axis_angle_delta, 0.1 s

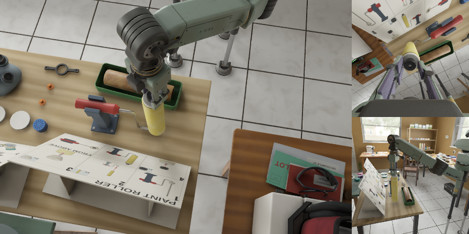R 796 -97 1064, 0 0 -100, -56 -83 0, 36. Base. Camera 1103 5 1790, -33 -5 -94, -16 99 1

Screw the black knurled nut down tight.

position: 0.0 0.0 0.0; rotation: 0.14 0.04 0.99 0.2; gripper: 4.1
base: 0.0 0.0 0.0
